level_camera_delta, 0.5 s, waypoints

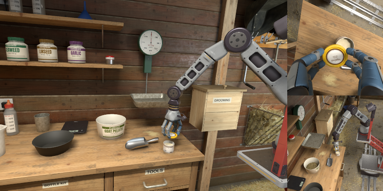R 185 426 902, 0 100 0, -79 0 -61, 55, tips 19 -35 146, 18 36 146, -18 36 146, -18 -36 146. Base. Camera 520, 1 22 98, 100 -4 0

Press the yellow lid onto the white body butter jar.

R481501473500470500485t499525493i501463488m501463488r501536489
